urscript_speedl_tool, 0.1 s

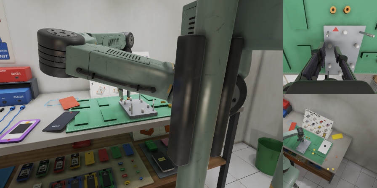R -76 210 713, 0 100 0, 93 0 36, 24. Base. Camera 284, 0 28 96, 100 -1 0

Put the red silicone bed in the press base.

speedl(in_tool([-0.008, -0.001, -0.108, 0.00, 0.00, 0.00]), a=5)
rq_move(203)
set_base([0.000, 0.000, 0.00])
